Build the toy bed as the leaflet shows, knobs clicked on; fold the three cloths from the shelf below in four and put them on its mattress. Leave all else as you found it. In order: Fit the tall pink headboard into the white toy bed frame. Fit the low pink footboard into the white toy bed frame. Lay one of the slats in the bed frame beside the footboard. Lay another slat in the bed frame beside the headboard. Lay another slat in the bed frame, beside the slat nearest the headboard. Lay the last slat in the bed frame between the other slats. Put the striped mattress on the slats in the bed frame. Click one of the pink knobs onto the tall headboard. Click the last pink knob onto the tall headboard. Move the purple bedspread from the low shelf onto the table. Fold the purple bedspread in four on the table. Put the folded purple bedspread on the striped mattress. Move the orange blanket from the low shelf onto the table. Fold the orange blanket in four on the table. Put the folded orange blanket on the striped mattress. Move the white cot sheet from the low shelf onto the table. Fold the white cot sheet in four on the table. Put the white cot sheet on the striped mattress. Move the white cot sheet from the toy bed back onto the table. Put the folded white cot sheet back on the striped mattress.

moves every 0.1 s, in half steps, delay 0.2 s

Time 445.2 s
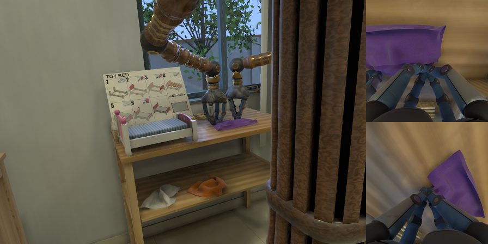C515 R568588591499600500417499445001t500490683i508500683m500511683r491500683e658496540 L534588575500600500457500409000t500509678i512502679m499490680r488498680e471482499

R500486496 L499484497
R500478496 L499480497
R500476496 L498476499
R501476498 L500476500
R501476498 L500476500
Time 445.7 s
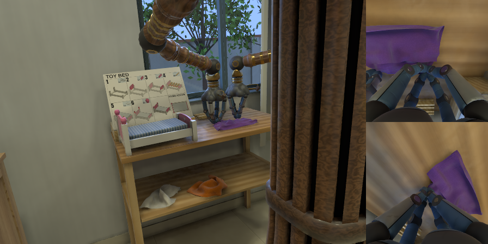C515 R568585591499600500417499445001t500491683i508501683m499511683r491501683e659495540 L534586575500600500457500409000t500509678i512502679m499490680r488498680e470480499

R501476498 L500476500
R499476497t500506497i497500498m500495496r505499497 L498476499
R499478497t500503495i499500496m500496496r503498495 L499480497e506486506
R499482497t500503495i499501496r503498495 L499482497e507490507
R501488498m499495496 L498486499
